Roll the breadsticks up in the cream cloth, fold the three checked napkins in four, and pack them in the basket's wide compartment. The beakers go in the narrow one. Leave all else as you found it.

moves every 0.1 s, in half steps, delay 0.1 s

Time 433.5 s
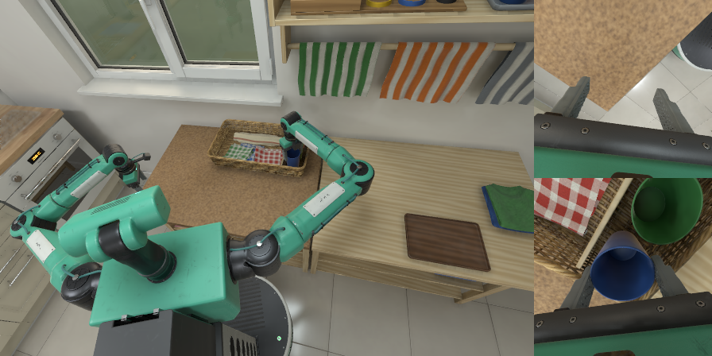C554 R506739450500600500588500548072e555681371 L335721408500600500530500405084e268685346

R500516498
R500508498
hold
R500500498
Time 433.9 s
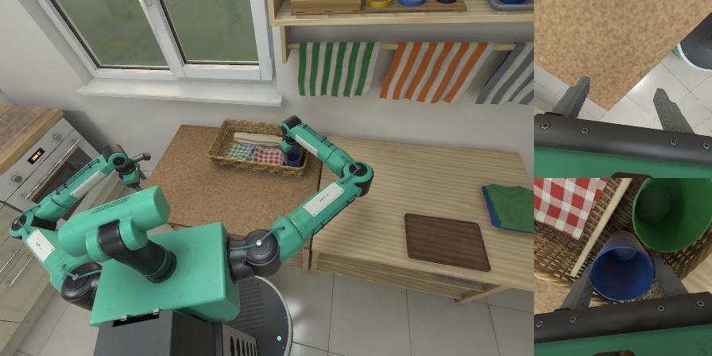C554 R506742450500600500588500548072e555682371 L335721408500600500530500405084e268685346

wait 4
R501500496
hold
hold
hold
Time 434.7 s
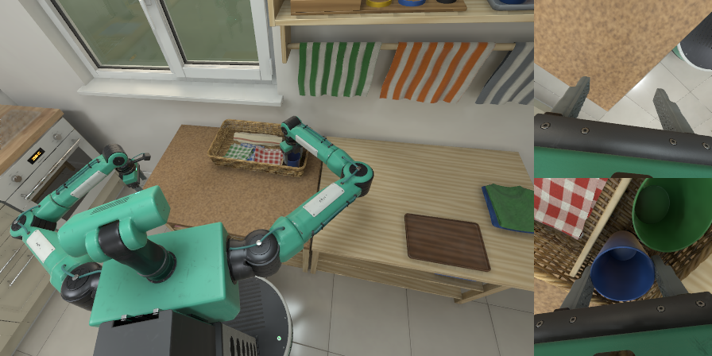C554 R506742449500600500588500548072e555682370 L335721408500600500530500405084e268685346

hold
hold
R500500498500500500510
R500498498
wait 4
